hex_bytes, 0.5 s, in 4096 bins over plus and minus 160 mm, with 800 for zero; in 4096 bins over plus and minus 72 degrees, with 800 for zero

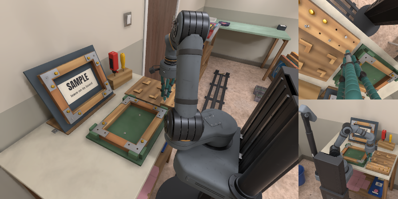R 122 518 697, -1 100 0, 79 0 -62, 19. Base. Camera 582, 4 62 79, 100 -7 0

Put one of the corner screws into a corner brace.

831819879800800800D90800800800
